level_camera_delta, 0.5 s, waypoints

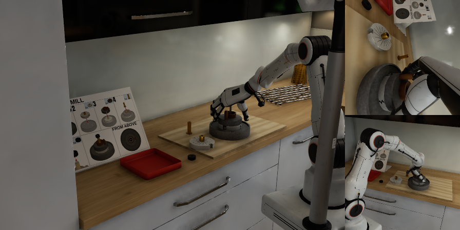R 284 687 1995, 4 86 51, -100 0 7, 130, tips 21 -9 177, 30 143 178, 6 142 178, -18 143 173, -40 142 148. Base. Camera 783, 0 32 95, 100 0 0

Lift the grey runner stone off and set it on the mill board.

R500504500500500500484t500510500i500491500m500489500r500490500l500497502
